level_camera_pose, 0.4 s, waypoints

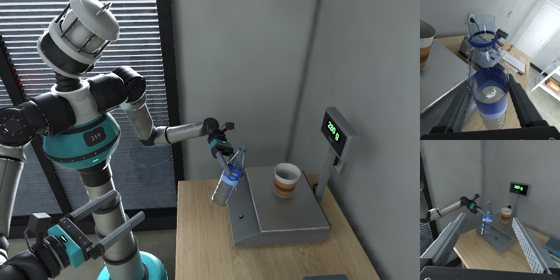R -182 463 409, 62 7 78, 78 5 -62, 80. L 82 667 735, 37 27 -89, -71 -54 -45, 54. Camera 891, 0 58 81, 100 0 0
R455616352562507578578505438080 L521667434537527411429446455054

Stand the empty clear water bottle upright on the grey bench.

L501673447533537413410485459049
